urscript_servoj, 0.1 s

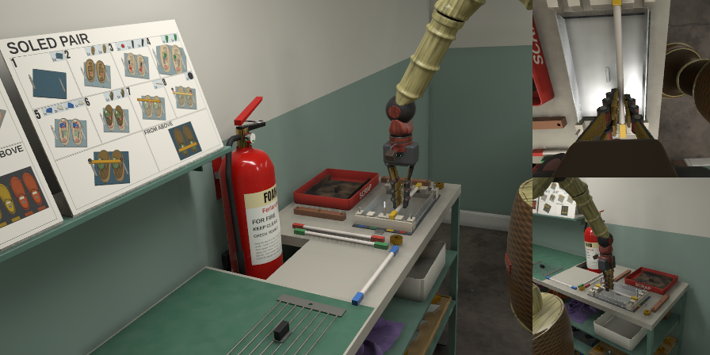R joints 25 9 41 101 -1 29 83, 460 -203 54, 0 -1 -100, -95 31 0, 11. Torso joints 210. Base. Camera 462 1263 645, 25 -91 -32, -97 -23 -9
servoj([0.4409, 0.1573, 0.7180, 1.7579, -0.0092, 0.5008, 1.4543])
rq_move(234)
set_torso([0.210])
set_base([0.000, 0.000, 0.0000])

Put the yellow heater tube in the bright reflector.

servoj([0.4413, 0.1650, 0.7233, 1.7549, -0.0105, 0.4903, 1.4552])
rq_move(241)
set_base([0.000, 0.000, 0.0001])
